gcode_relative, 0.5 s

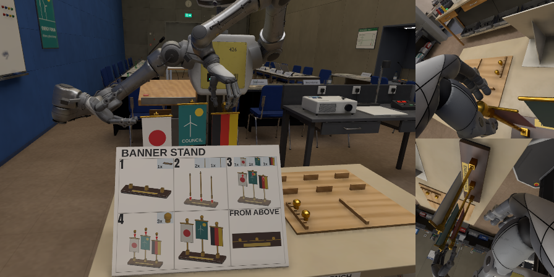R 407 -427 293, 23 91 33, -10 36 -93, 104, tips 9 -10 133, 25 112 135, 7 113 135, -11 113 131. L 477 -81 311, 0 0 -100, -74 -67 0, 40, tips 14 -22 134, 25 -78 135, 6 -79 135, -11 -80 131. Base. Camera 1481 -293 509, -94 15 -31, 15 99 2

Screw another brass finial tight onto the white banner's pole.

T2 G91 G1 X-0.2 Y0.3 Z52.4 A0.0 B0.0 C0.0 S40.5
